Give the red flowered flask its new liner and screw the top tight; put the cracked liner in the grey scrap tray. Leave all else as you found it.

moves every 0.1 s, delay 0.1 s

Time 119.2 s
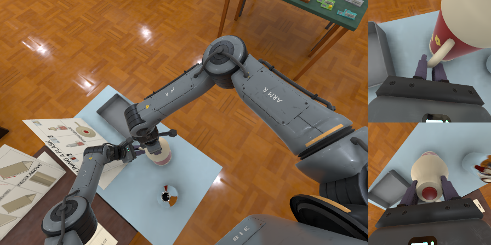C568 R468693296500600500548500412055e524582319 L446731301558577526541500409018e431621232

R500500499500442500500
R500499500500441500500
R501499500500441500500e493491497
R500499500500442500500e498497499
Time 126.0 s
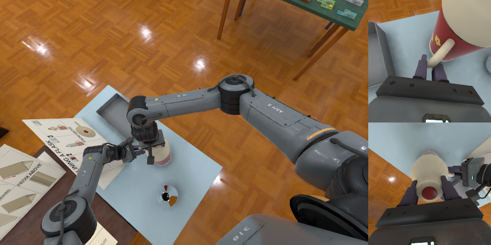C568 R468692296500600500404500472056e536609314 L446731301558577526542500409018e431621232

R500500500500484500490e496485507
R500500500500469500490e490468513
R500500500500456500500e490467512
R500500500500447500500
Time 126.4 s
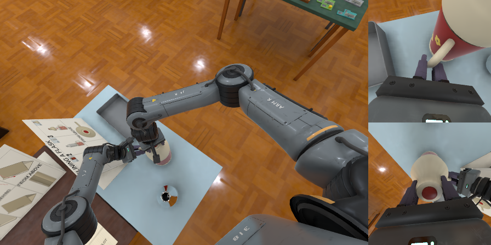C568 R468692296500600500418500442056e534603317 L446731301558577526542500409018e431621232

R500500500500444500500
R500500500500444501500e495484504
R500500500500444501500
R500500500500443500500
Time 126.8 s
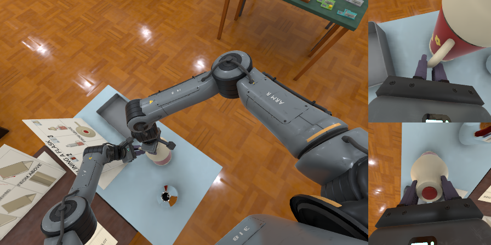C568 R468692296500600500490500401056e531594319 L446731301558577526542500409018e431621232

R500500500501443500500
R500500500500444500500
R500500501500444500500
R500500501500443501500
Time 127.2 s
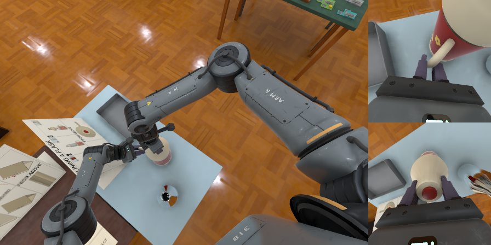C568 R468692296500600499569500428056e528588320 L446731301558577526542499409018e431621232

R500500500501443501500 L500500500501500500500
R500500500501444501500e489481498
R500500501501444500500
R500500501501443501500
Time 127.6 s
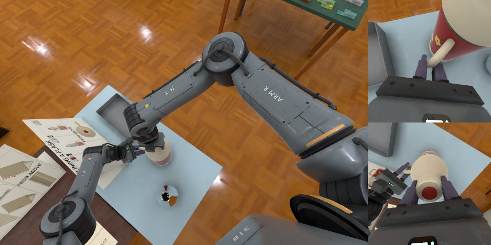C568 R468692296500600499600500506056e524581319 L446731301558577526542500409018e430621231

R500500501501443501500
R499500501500444501500e495493498
R499500501500444501500e502500501
R499500501500443501500e502500501
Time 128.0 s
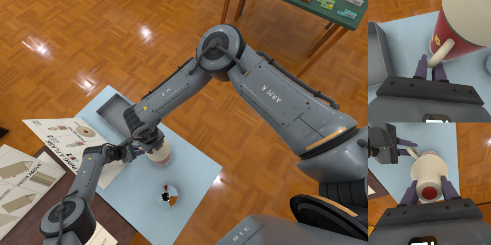C568 R468691296501600500560500580056e521575318 L446731301558577526542500409018e430621231

R499500501500443501500e502501501
R499500500500444501500e502502501
R499500500500444501500e502500501
R499500500500443501500e502499501
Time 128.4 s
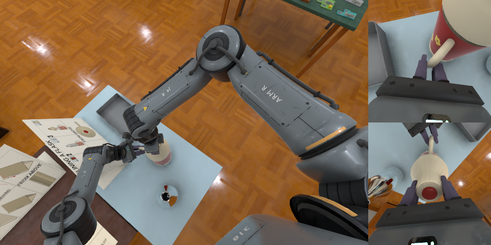C568 R468692296500600500478500598056e521575318 L446731301558577527542500409018e430621231

R499500500499443501500e503501502 Le497499499
R499500500499443501500e501500501
R499500500499444501500e501499501
R499500500499444501500
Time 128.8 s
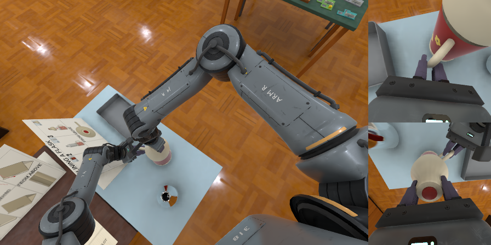C568 R468691296500600500411500546056e521575318 L446731301558577527542500409018e430621231

R500500500499443501500
R500500499500445500500
R499500498500454500500e482476488
R499500498500465500500e470462474
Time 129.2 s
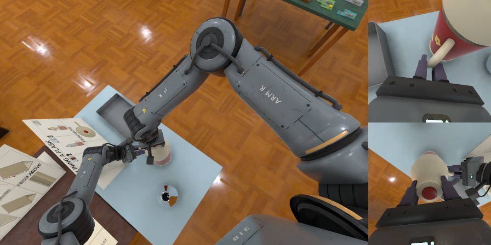C568 R468691296500600500406500465056e517569316 L446731301558577527542500409018e429621231

R500499499500479500500e473468474 Le502500501
R500499499500492500500
hold
hold
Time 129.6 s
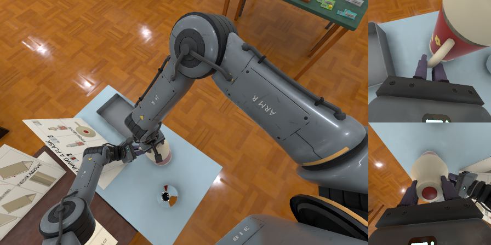C568 R468691296500600500419500442056e508558308 L446731301558577527542500409018e430621231

R500499500500500500510
hold
hold
hold
R500500501500505500500
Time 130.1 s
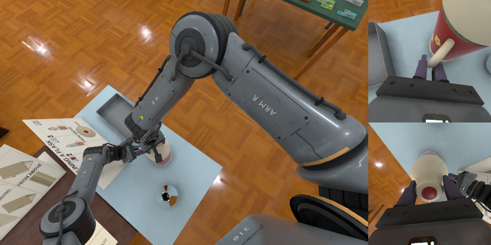C568 R468691296500600500419500442066e508558308 L446731301558577527542500409018e430621231

R500500500500519500500
R500500500500534500500
R500501499500546500500e520525519
R501501500500554500500e527533523
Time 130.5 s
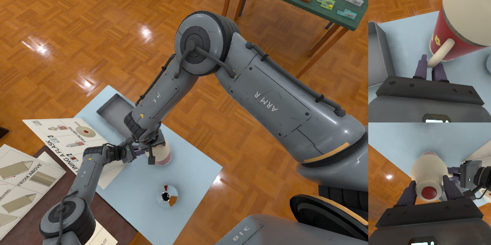C568 R468691296500600500403500475066e510560310 L446731301558577527542500409018e430621231

R501500501500556500500e526537519
R500500501500556500500
R501501500500557500500
R500500500500557500500
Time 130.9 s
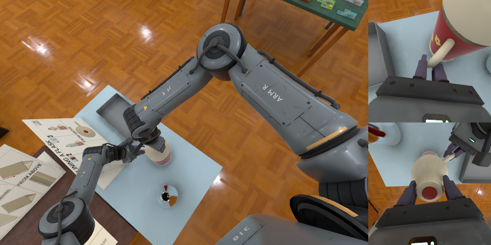C568 R468691296500600500418500557066e521574318 L446731301558577527542500409018e429621231

R499500500500556500500
R499500500500556500500
R500500499500556500500
R501500500500556500500
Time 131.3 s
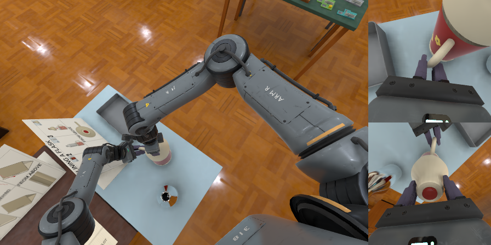C568 R468691296500600500490500600066e526583320 L446731301558577527542500409018e430621231

R500501501500557500500e506512500
R500501501500557500500
R500500500500556500500
R500500499500556500500
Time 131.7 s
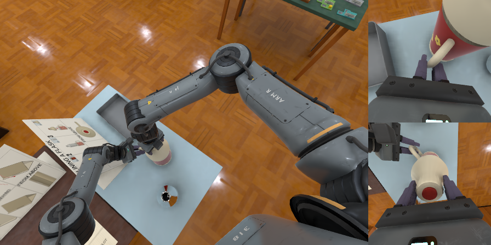C568 R468691296500600500570500572066e529589320 L446731301558577527542500409018e430621231

R500500500500557500500e505512498
R500500500500557500500e501502500
R500500501500557500500
R500500500500556500500e501501500
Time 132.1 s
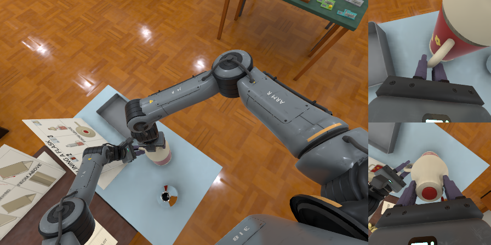C568 R468691296499600500600501493066e531594319 L446731301558577527542500409018e430621231

R501500500500556500500e499498500
R499499500500557500500e498497500
R500501499499557500500e500500500
R500500500499557500500e499498500
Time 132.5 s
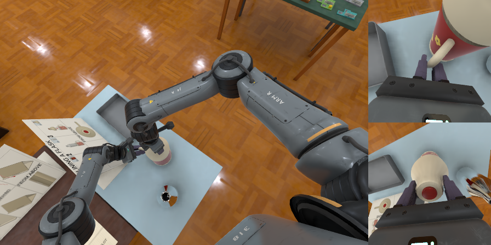C568 R468691296500600500559501419066e531594319 L446731301558577527542500409018e430621231

R500500500500556500500e501501500
R500500500500556500500e500501500
R501500500499557500500e501503500
R500499501500557500500
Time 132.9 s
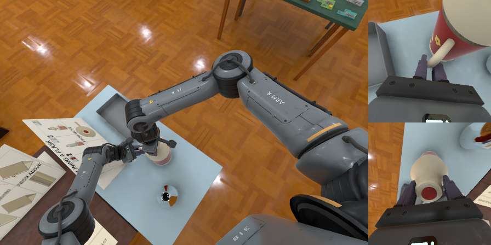C568 R468691296500600500477500403066e531594319 L446731301558577527542500409018e430621231

R500500500500557500500
R500501500500552500500
R500501500500539500500
R499500499500527500500e505516494
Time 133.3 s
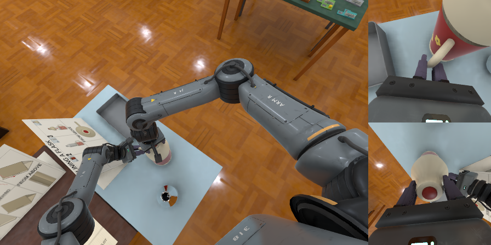C568 R468691296500600500414500449066e533599318 L446731301558577527542500409018e429621231

R499500500500519500460e509528489
R501501501500509500460
R501501501500502500460e503509496
hold
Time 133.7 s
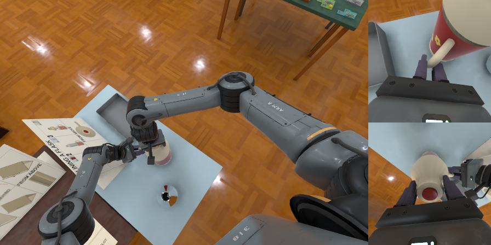C568 R468691296500600500405500470064e536608315 L446731301558577527542500409018e429621231

R500500499500500500460
R500500500500500500490
R500500500500498500490
R500500499500486500490e497488506
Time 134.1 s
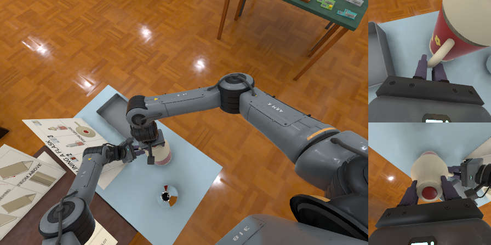C568 R468691296500600500405500470056e536609315 L446731301558577527542500409018e430621231

R499500499500472500500e492473511
R500500500500459500500e489466512
R500500500500450500500
R500500500500447500500e493482504
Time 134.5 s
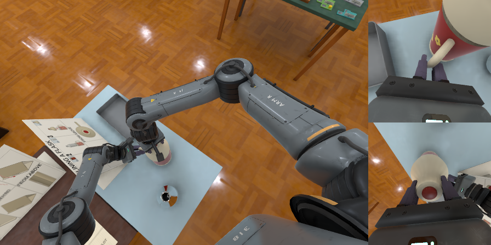C568 R468691296500600500430500428056e533599318 L446731301558577526542500409018e430621231

R500500500500446500500
R500500500500446500500
R500500500500446500500e494484502
R500500500500446500500
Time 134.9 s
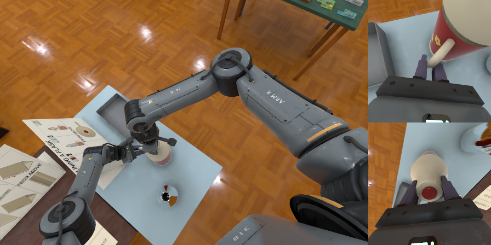C568 R468691296500600500505500400056e530592320 L446731301558577526542500409018e430621231

R500500500500446501500
R500500500501446501500
R500500501501446500500
R500500501501446500500
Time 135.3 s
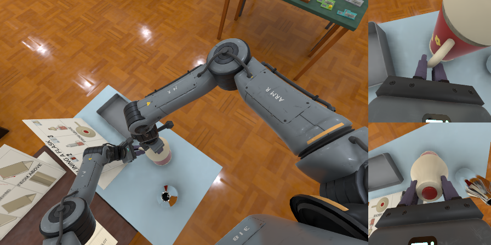C568 R468691296500600499577500437056e528586320 L446731301558577527542500409018e430621231

R500500501501446501500
R500500501501446501500
R499500501501446501500
R499500501501446501500e489481496
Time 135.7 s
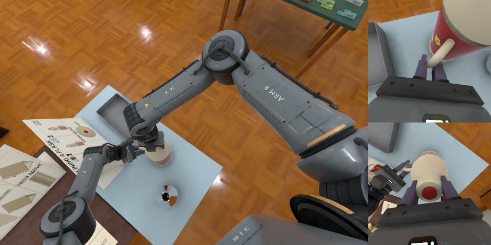C568 R468691296500600499599500514056e524580320 L446731301558577526542500409018e430621231

R499500501501446501500e495487498
R499500501501446501500e498494499
R499500501500446501500e500497500
R499499501500446501500e501499501
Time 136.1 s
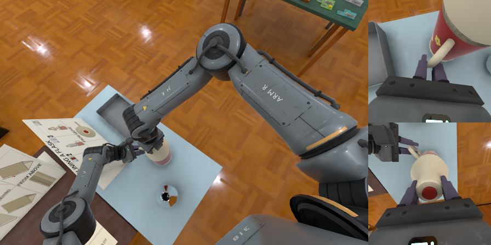C568 R468691296501600500557500582056e521574318 L446731301558577527542500409018e430621231

R499499500500446501500e502500501
R499499500500446501500e502499501
R499498500500446501500e501498501
R499497500500446501500e503498502
